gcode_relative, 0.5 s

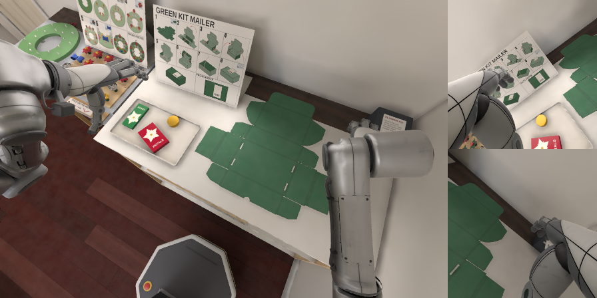R 679 -309 202, -9 -8 -99, 100 -1 -9, 104, tips 6 -39 115, 25 143 112, 7 143 113, -12 143 108. L 504 251 324, 0 0 -100, -100 0 0, 104, tips 6 39 115, 25 -143 112, 7 -143 112, -11 -143 108. Base. Camera 357 -130 728, 35 22 -91, 46 -89 -4

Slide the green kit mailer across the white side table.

T1 G91 G1 X-3.1 Y-3.0 Z-96.0 A-0.1 B0.1 C-0.5 S103.7
T1 M100 (thumb) 1.6 17.2 11.6
T1 M100 (index) 0.0 -17.9 16.0
T1 M100 (middle) 0.0 -17.7 15.2
T1 M100 (ring) 0.0 -18.1 15.9
T2 G91 G1 X56.1 Y-51.4 Z-70.2 A1.2 B1.3 C0.1 S103.7
T2 M100 (thumb) 1.4 -16.1 11.9
T2 M100 (index) 0.0 17.8 15.2
T2 M100 (middle) 0.0 18.5 16.4
T2 M100 (ring) 0.1 17.2 15.1
